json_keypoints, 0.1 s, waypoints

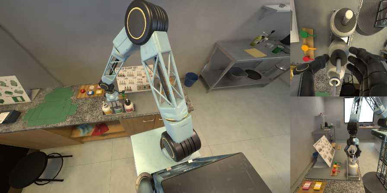R 537 322 171, 0 0 -100, -100 4 0, 57, tips 0 -41 176, 30 39 178, 0 39 178, -30 39 178. Base. Camera 10 185 940, 56 -15 -81, -26 -97 0
{"arm": {"points": [536.4, 321.8, 291.4, 575.2, 320.1, 171.4, 498.1, 323.2, 171.3], "thumb": [0.0, -41.2, 176.1], "index": [30.3, 39.2, 178.0], "middle": [0.0, 39.4, 178.2], "ring": [-30.3, 38.5, 178.2]}, "base": [0.0, 0.0, 0.000]}

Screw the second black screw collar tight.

{"arm": {"points": [535.9, 321.5, 290.5, 573.6, 329.8, 170.6, 498.8, 313.0, 170.4], "thumb": [0.0, -42.4, 176.1], "index": [30.3, 39.3, 177.9], "middle": [0.0, 39.5, 178.2], "ring": [-30.3, 38.2, 178.3]}, "base": [-0.1, 0.0, 0.000]}
